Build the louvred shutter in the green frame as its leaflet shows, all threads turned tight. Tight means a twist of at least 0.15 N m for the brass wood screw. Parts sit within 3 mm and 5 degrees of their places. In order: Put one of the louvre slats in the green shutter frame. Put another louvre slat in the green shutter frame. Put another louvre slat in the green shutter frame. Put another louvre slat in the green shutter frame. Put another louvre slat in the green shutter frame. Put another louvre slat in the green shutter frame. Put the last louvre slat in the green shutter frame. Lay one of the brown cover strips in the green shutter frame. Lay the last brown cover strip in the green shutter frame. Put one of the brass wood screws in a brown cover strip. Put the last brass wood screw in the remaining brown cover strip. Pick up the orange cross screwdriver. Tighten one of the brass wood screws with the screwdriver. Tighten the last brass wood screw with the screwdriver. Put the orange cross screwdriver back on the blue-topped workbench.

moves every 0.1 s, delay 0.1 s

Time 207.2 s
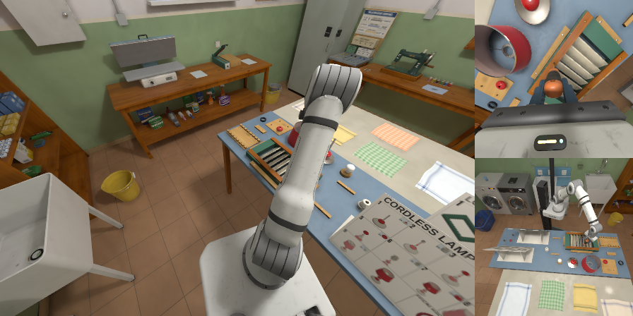C548 R586643415500600500457500410031e551547338

R501507500501564500500
R501507500501563500500
R501507500501563500500
R501507501500563500500
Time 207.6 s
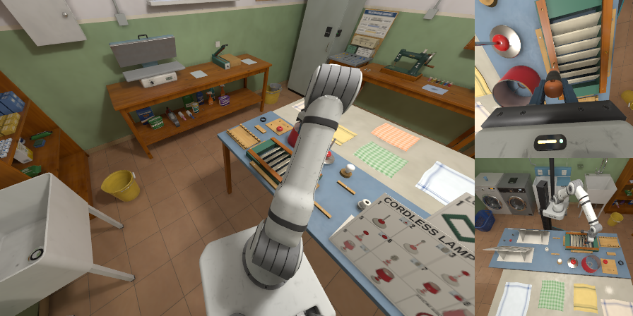C548 R586643415500600500404500473031e551547338

R501507501500564500500
R501507500500564500500
R501507500501563500500
R501507500501563500500
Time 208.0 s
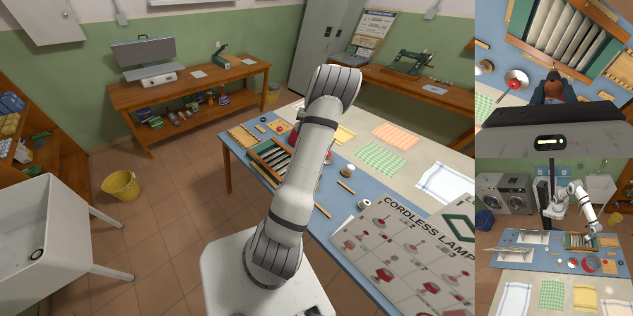C548 R586643415500600500417500555031e551547338

R501507500500563500500
R501507500500564500500
R501507500500564500500
R501507499500563499500
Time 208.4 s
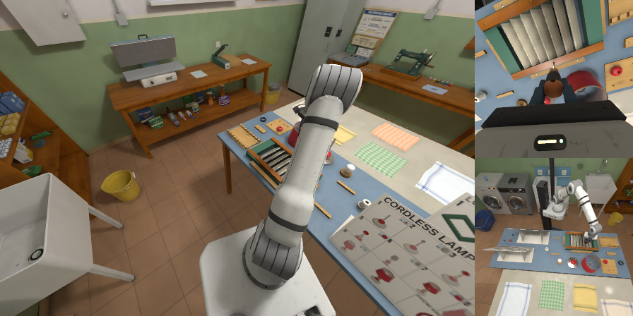C549 R586643415499600500487500599031e551547337

R500507499500563499500
R500507500500563500500
R500507500500560500500
R500507500500540500500
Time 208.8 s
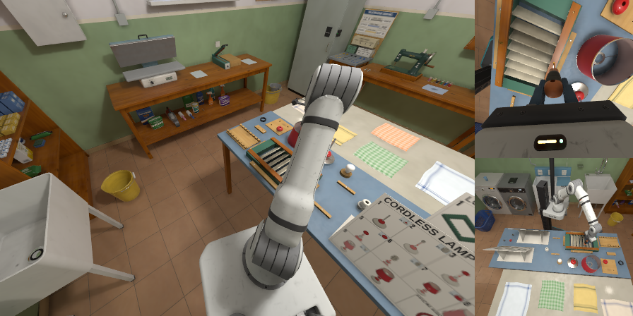C548 R586644415500600500565500576031e551547337

hold
hold
hold
R500504501499497500500
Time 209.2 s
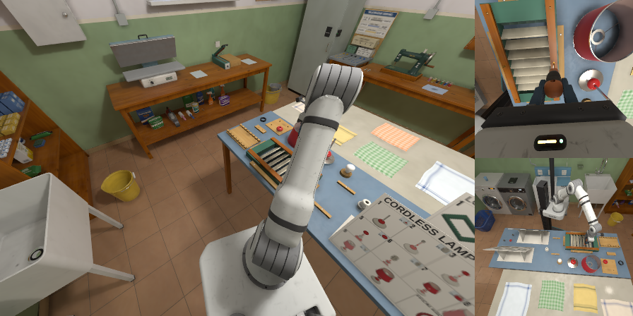C548 R586644415500600501581500559031e551547337

R500501501499493500500
R500498500500493500500
R500496499500493500500
R500495499500477500500
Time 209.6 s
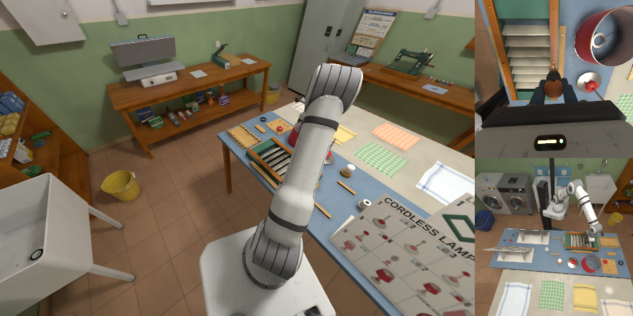C549 R586643414500600500575500566031e550547337

R501497500500457500500
R501499501500446500500
R501500500500443500500
R500500500500443500500
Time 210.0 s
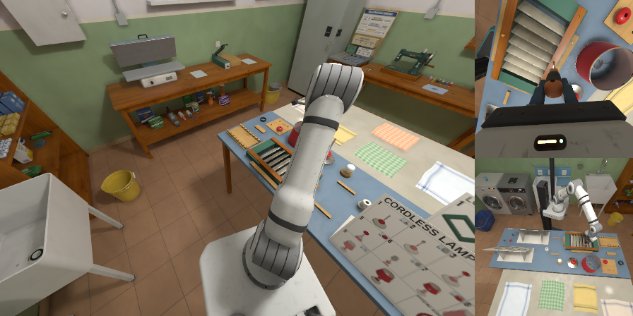C549 R586642415500600500518500598031e550546337

R500500500500443500500
R500499500500443500500
R500499500500443500500
R500500500500443500500
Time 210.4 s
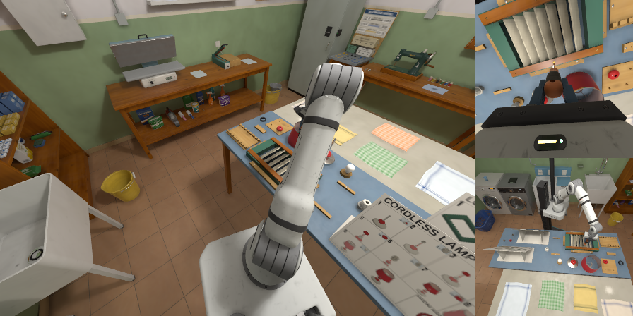C549 R586642415500600500442499581031e550546336

R500500500499442499500
R500500500499442499500
R500499500500443500500
R500500500500443500500
